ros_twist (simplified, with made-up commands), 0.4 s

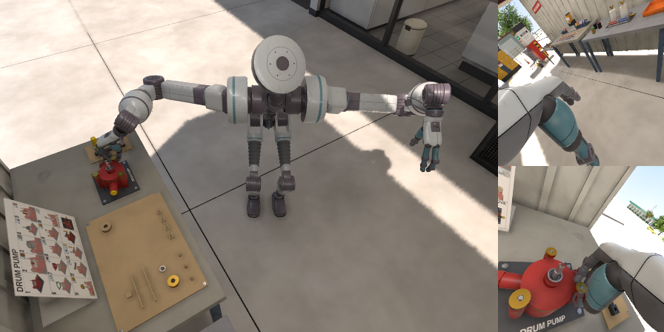R 343 -795 99, 0 -5 -100, -10 -99 5, 20, tips 21 36 152, 34 75 154, 7 78 154. L 508 568 259, 0 0 -100, -100 0 0, 119, tips 21 14 152, 30 -130 154, 6 -130 154. Base. Camera 1401 -153 1230, -66 1 -75, 2 100 0

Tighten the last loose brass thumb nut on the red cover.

right_twist: {linear: {x: -0.002, y: -0.001, z: -0.001}, angular: {x: 0.00, y: 0.01, z: 0.62}}
right_gripper: {position: 0.038}
right_thumb: {thumb_x: 0.000, thumb_y: -0.023, thumb_z: 0.004}
right_index: {index_x: -0.002, index_y: 0.028, index_z: 0.000}
right_middle: {middle_x: 0.003, middle_y: 0.020, middle_z: 0.000}
left_twist: {linear: {x: 0.000, y: 0.000, z: 0.000}, angular: {x: 0.00, y: 0.00, z: 0.00}}
left_gripper: {position: 0.119}
left_thumb: {thumb_x: 0.000, thumb_y: 0.000, thumb_z: 0.000}
left_index: {index_x: 0.000, index_y: 0.000, index_z: 0.000}
left_middle: {middle_x: 0.000, middle_y: 0.000, middle_z: 0.000}
cmd_vel: {linear: {x: 0.000, y: 0.000}, angular: {z: 0.000}}
